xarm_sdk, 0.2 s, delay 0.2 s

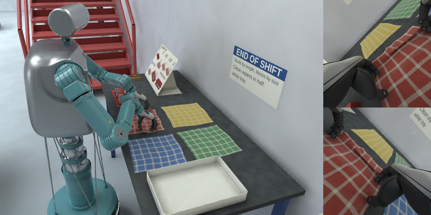R 415 -103 18, -8 0 -100, 100 -2 -8, 47, tips 15 17 124, 21 78 125, 4 80 125. L 430 112 20, -8 0 -100, -100 1 8, 49, tips 15 -15 124, 21 -79 125, 4 -79 125. Base. Camera 105 -1269 834, 28 83 -49, 95 -31 2
right.set_servo_cartesian([414.7, -102.8, 18.2, -175.4, -0.1, 88.9])
right.set_gripper_position(414)
right.move_thumb(15.2, 17.2, 124.4)
right.move_index(21.0, 78.0, 125.5)
right.move_middle(4.4, 80.0, 125.2)
left.set_servo_cartesian([429.8, 111.8, 19.9, 175.4, 0.0, -90.8])
left.set_gripper_position(435)
left.move_thumb(15.3, -14.8, 124.2)
left.move_index(20.9, -78.9, 125.2)
left.move_middle(4.2, -79.0, 124.9)
base.move(0.0, 0.0, 0.0)

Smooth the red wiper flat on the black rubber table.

right.set_servo_cartesian([414.7, -102.8, 16.4, -175.3, 0.0, 88.9])
right.set_gripper_position(445)
right.move_thumb(15.3, 14.5, 124.3)
right.move_index(21.0, 79.0, 125.4)
right.move_middle(4.3, 79.5, 125.2)
left.set_servo_cartesian([429.7, 111.7, 17.8, 175.4, 0.0, -90.9])
left.set_gripper_position(444)
left.move_thumb(15.3, -14.1, 124.3)
left.move_index(20.9, -79.2, 125.1)
left.move_middle(4.1, -79.4, 124.9)
base.move(0.0, 0.1, 0.0)
